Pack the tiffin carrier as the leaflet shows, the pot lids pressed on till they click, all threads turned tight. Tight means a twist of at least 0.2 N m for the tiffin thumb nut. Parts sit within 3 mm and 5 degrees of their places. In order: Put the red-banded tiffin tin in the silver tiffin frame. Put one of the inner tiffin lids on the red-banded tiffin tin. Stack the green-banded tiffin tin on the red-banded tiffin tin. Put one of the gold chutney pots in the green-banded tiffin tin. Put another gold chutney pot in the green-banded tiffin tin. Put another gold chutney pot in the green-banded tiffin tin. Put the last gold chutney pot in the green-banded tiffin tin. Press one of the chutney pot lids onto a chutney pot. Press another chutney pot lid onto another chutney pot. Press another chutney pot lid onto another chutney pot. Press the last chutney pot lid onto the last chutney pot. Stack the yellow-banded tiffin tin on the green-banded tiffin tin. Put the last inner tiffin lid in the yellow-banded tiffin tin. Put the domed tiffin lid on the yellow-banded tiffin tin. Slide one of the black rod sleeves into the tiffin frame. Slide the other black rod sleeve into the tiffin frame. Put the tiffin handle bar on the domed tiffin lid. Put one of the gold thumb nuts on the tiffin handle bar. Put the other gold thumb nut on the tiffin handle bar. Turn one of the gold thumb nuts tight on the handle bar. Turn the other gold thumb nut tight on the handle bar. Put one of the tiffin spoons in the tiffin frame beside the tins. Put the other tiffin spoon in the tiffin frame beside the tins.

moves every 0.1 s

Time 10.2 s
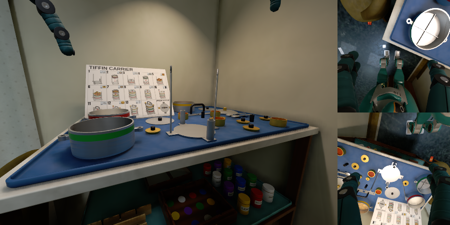C511 R548455313500600500425499434126t500425646i512574647m488574647e611424284 L448484290500600500575500567126t500575645i512426647m488426647e406439230 E458511

hold
hold
R500501501500499501500
R500502502499498502500
R500503503498497503500e504509509
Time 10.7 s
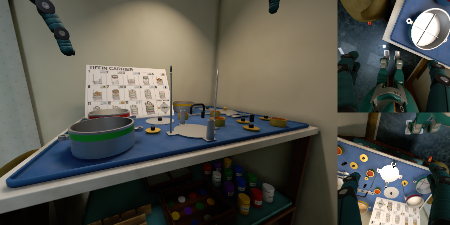C511 R548455313498600499426498433126t500425646i512574647m488574647e612425284 L448484290500600500575500567126t500575645i512426647m488426647e406439230 E458511

R499504505498495504500
R498506506497493505500e504515515
R496507506497491506500e504518519
R494508507497490506500e502520522
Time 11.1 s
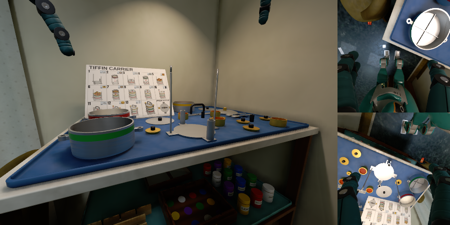C511 R547458316490599494435489425126t500425646i512574647m488574647e614432290 L448484290500600500574500567126t500575645i512426647m488426647e406439230 E458511

R491508507497488506500e499520524
R488509506497486506500e496520527
R484508506497485506500e493518528
R481508505498484505500e488516530
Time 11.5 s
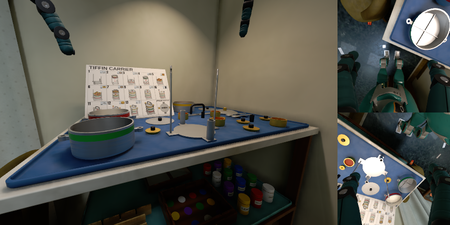C511 R542461318483598487450481415126t500425646i512574647m488574647e612440301 L448484290500600500575500567126t500575645i512426647m488426647e406438230 E458511

R478507503499482504500e484515531
R476504501500481503500e480510529
R474503499501481502500e476505528
R473501497502481501500e474501526
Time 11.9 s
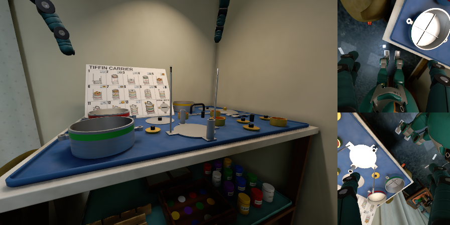C511 R532463319483597482476478405126t500425646i512574647m488574647e604444314 L447484290500600500575500567126t500575645i512426647m488426647e406439230 E458511

R473499495504480500500e471496522
R474498494505481499500e472492519
R475496492506482499500e472488514
R478495491506484498500e474486510
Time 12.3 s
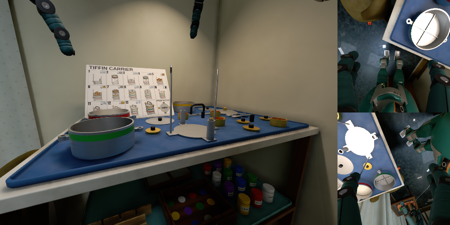C511 R520462316490598485507486401126t500425646i512574647m488574647e592441323 L447484290500600500575500567126t500575645i512426647m488426647e406438230 E458511

R480495491507486497500e475485508
R483494492507487497500e478483504
R486495493507489497500e481484502
R488495493506491497500e484485500
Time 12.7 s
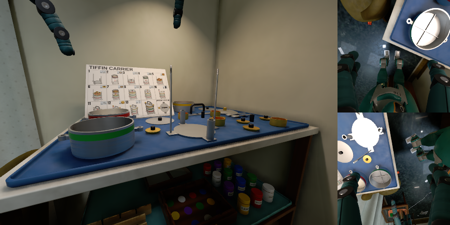C511 R513460313497600494524495403126t500425646i512574647m488574647e582435325 L447484290500600500574500567126t500575645i512426647m488426647e406439230 E458511

R491495494505492497500e487486499
R493496496504494498500e490489498
R495497497503496499500e494492498
R497499499502498499500
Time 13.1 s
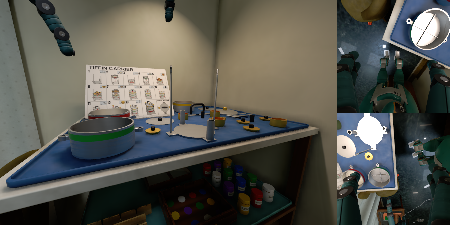C511 R510459312500600499532499405126t500425646i512574647m488574647e577429325 L447484290500600500575500567126t500575645i512426647m488426647e406439230 E458511

hold
R500500500
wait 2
E501500
E516499
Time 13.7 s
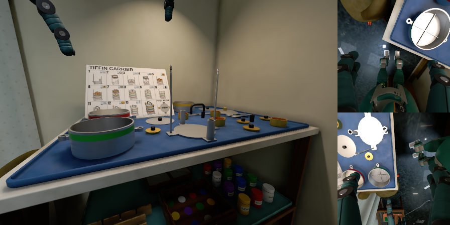C511 R510459312500600500532500405126t500425646i512574647m488574647e577429324 L448484291500600500575500566126t500575645i512426647m488426647e406439231 E458511

E542497
E568495
E578494
E564495
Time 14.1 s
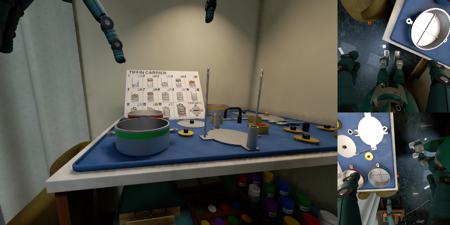C510 R529459308500600500510500401126t500425646i512574647m488574647e597430305 L464485301500600500588500548126t500575645i512426647m488426647e409439252 E471510

hold
hold
hold
hold
hold
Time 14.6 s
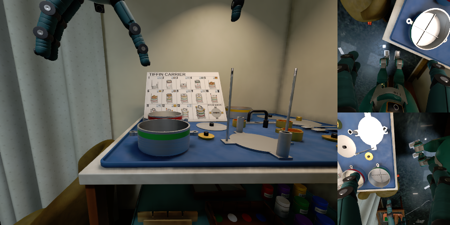C510 R540459304500600500497500400126t500425646i512574647m488574647e607430292 L474485306500600500593500536126t500575645i512426647m488426647e414439264 E478509

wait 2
R507508513500505500500 L487508507500497500500
R515516527500509501500t500503500i500497500m500497500 L474516515500494500500
R520521536500512501500t500506503i500495502m500495502 L465522520500492500500
R522522539500514500500t500503500i500497500m500497500 L462523521500492500500
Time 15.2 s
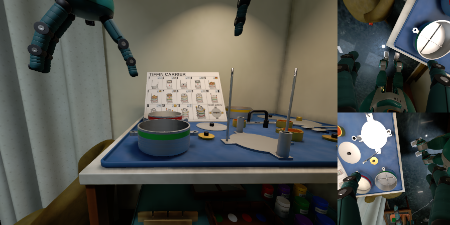C510 R545465313500600500486500401126t500428646i512571647m488571647e611434292 L465490311500600500590500543126t500575645i512426647m488426647e409443263 E478509

R523523540500515500500t500503499i500496499m500496499 L460524522500491500500
R522523540501514500500t500505498i500494499m500494499 L461524522500491500500
R522523540501514500500t500509499i500491499m500491499 L461525522500492500500
R522523541501514500500t500504501i500497501m500497501 L460525522500492500500
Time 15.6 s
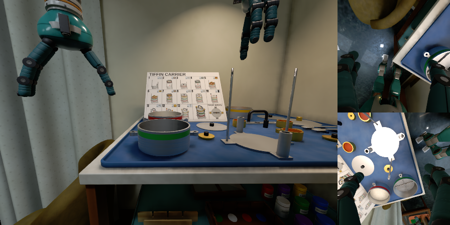C510 R554474328500600499467499406116t500433646i512565647m488565647e614440291 L450500319500600499585500553126t500575645i512426647m488426647e403450262 E478509

R522524541500514500500t500513503i500490502m500490502 L460524522501491500500
R521524540501514500500t500502500i500494500m500494500 L463522520501491501500
R521524540501514500500t500507499i500491499m500491499e497504505 L469519517500493501500
R521523541501514500500t500505498i500493499m500493499e494502507 L477514513500495500500
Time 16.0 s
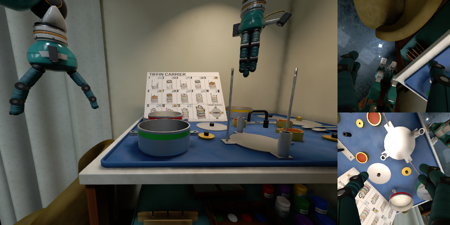C510 R564484345500600499448499415098t500441647i512556648m488556648e614442294 L434510328500600499577500563126t500575645i512426647m488426647e401456262 E478509

R521523541501514500500t500507499i500490499m500490499 L488508507
R520524541500514500500t500507500i500489500m500489500 L496502502
R520524541500514500500t500507500i500489500m500489500
R520524541501515500500t500508500i500488500m500488500 L500500500
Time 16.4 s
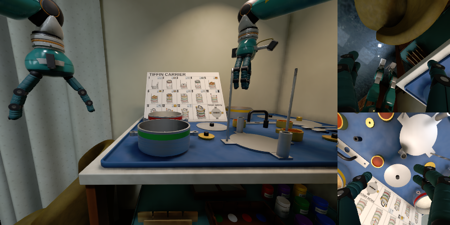C510 R575496365500600499429499429077t500450646i512544647m488544647e609445300 L429513331500600499576500566126t500575645i512426647m488426647e401458262 E478509

R520524541501515500500t500508500i500488500m500488500
R519523539501513500500t500508500i500488500m500488500
R516519533501511500500t500508500i500495500m500495500
R512515525501509500500t500510500i500495500m500495500
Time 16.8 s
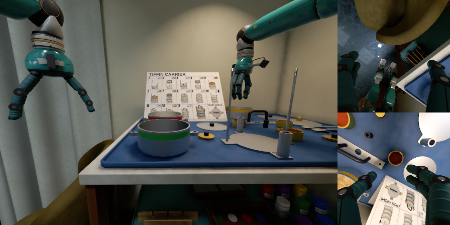C510 R583505379500600500418500443057t500458646i512532647m488532647e599450308 L429513331500600499576500566126t500575645i512426647m488426647e401458262 E478509

R505508514t500505499
Rt500509498i500490498m500490498
Rt500503500i500499500m500499500
Rt500505499i500497499m500497499
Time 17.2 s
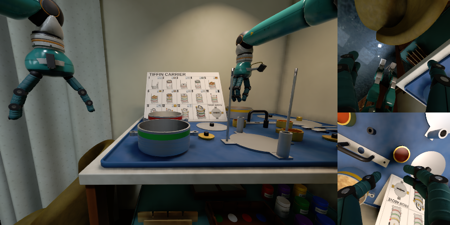C510 R585508384500600500414500448040t500468645i512525646m488525646e596452311 L429513331500600499576500566126t500575645i512426647m488426647e401458262 E478509

R500500500t500502501i500504501m500504501
hold
B500499500
Ri500501500m500501500 B501497500
B501493500
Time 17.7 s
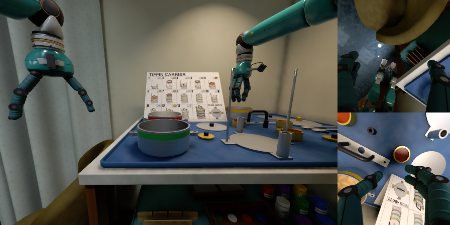C510 R586507384500600501415500448042t500470646i512529647m488529647e596452311 L429513331500600499576500566126t500575645i512426647m488426647e401458262 E478509

B502488500
B503484500
B504481500
B504478499
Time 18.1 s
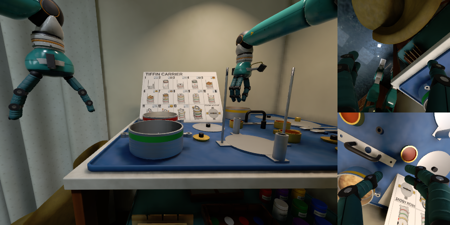C510 R586508384500600501414500448042t500470646i512529647m488529647e596452310 L429513331500600499576500566126t500575645i512426647m488426647e401458262 E478509

B504475499
B505472500
B505469500
B506467500
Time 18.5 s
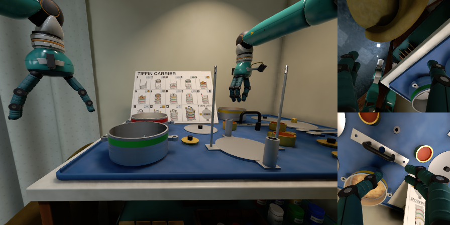C510 R586508384500600501414500448042t500470646i512529647m488529647e596452310 L429513331500600499576500566126t500575645i512426647m488426647e401458262 E478509

B506465499
B507463499
B507462499
B507461500
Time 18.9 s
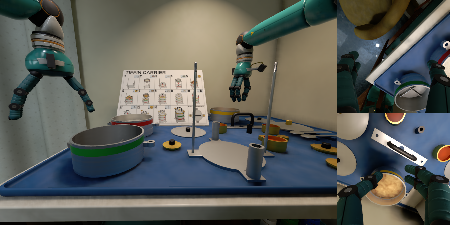C510 R586508384500600501414500448042t500470646i512529647m488529647e596452310 L429513331500600499576500566126t500575645i512426647m488426647e401458262 E478509

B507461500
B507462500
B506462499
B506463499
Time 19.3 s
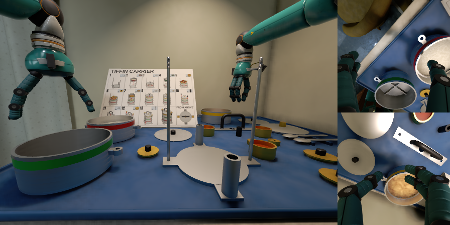C510 R586508384500600500414500448042t500470646i512529647m488529647e596452310 L429513331500600499576500566126t500575645i512426647m488426647e401458262 E478509

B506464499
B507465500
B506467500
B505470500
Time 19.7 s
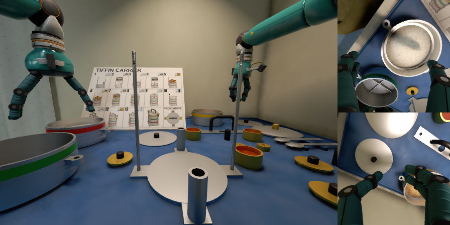C510 R585508384500600500415500448042t500470646i512529647m488529647e596452310 L429513331500600499576500566126t500575645i512426647m488426647e401457262 E478509

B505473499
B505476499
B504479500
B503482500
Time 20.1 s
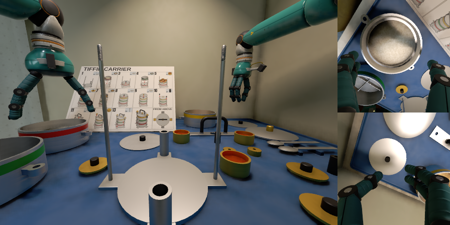C510 R585508384500600500414500448042t500470646i512529647m488529647e597452311 L429513331500600499576500566126t500575645i512426647m488426647e402458263 E478509

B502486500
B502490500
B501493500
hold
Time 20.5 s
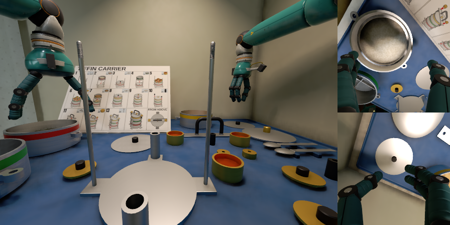C510 R585508384500600500414500448042t500470646i512529647m488529647e596452310 L429513331500600499576500566126t500575645i512426647m488426647e401457262 E478509

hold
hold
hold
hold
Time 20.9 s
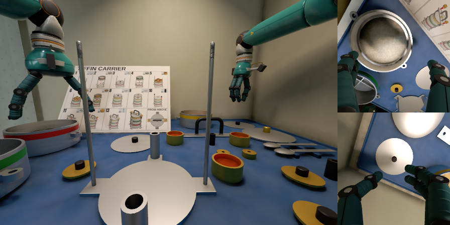C510 R585508384500600501414500448042t500470646i512529647m488529647e596452310 L429513331500600499576500566126t500575645i512426647m488426647e401458262 E478509

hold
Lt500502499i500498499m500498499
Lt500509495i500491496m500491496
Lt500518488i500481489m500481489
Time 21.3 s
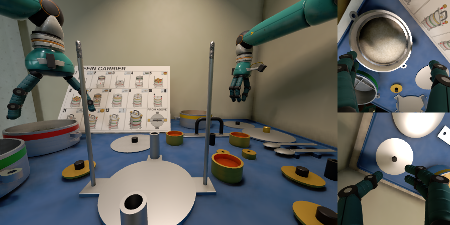C510 R585508384500600501415500448042t500470646i512529647m488529647e596452310 L429513331500600499576500566126t500578644i512424646m488424646e401458262 E478509

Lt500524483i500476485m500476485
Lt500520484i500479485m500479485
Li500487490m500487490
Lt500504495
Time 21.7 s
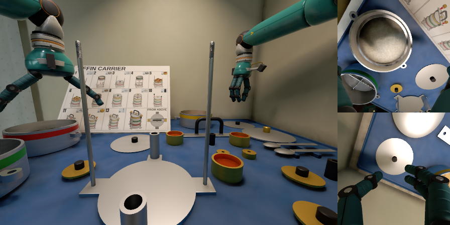C510 R585508384500600501414500448042t500470646i512529647m488529647e596452310 L429513331500600499576500566126t500602626i512399630m488399630e401458262 E478509

hold
hold
Rt500505500i500495500m500495500 L490500498t500495504i500506503m500506503
L481500497t500491508i500510506m500510506
Rt500505500i500495500m500495500 L478500496t500498502i500501501m500501501
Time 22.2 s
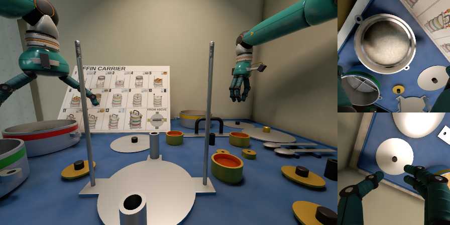C510 R585508384500600500414500448035t500473646i512526647m488526647e596452310 L425513330500600499575500566126t500598629i512404632m488404632e399458261 E478509

Rt500505500i500495500m500495500 L483500497t500490507i500506504m500506504
Rt500504499i500497499m500497499 L490500498500499500500t500496503
Rt500512496i500491497m500491497 Lt500497503i500505502m500505502
Rt500503499i500498499m500498499 Lt500499501i500503501m500503501
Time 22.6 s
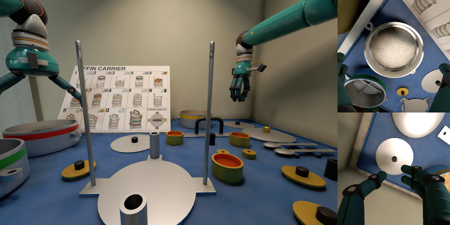C510 R585508384500600500414500448024t500480645i512520646m488520646e596452310 L420513329500600499575500566126t500592634i512409636m488409636e397458259 E478509

Rt500508498i500494499m500494499 Lt500496503i500504502m500504502
Rt500498501i500502501m500502501 L500501500t500498501i500501501m500501501
Rt500496502i500502502m500502502 L500510500t500496502i500504502m500504502
L501520501t500500501i500502502m500502502
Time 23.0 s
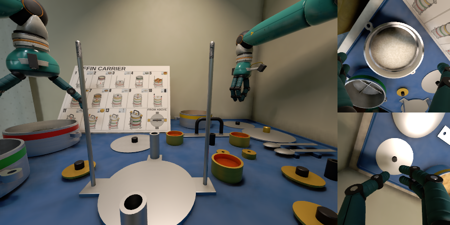C510 R586508384500600501414500448017t500484644i512518645m488518645e596452310 L420513329500600500575500566126t500589636i512411637m488411637e397459259 E478509

L501523501500501501500t500499502i500504503m500504503
L500519500
L500514500i500500501m500500501
L500509500t500491504i500506503m500506503
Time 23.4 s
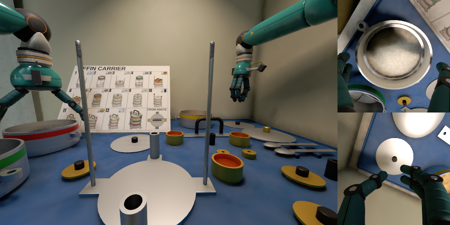C510 R585508384500600500414500448024t500479646i512520647m488520647e596452310 L420522330499600499576501566126t500588637i512414639m488414639e397462259 E478509

L500505500t500497502i500501501m500501501
Lt500494503i500505502m500505502
Lt500492504i500506503m500506503
Lt500499501i500502501m500502501
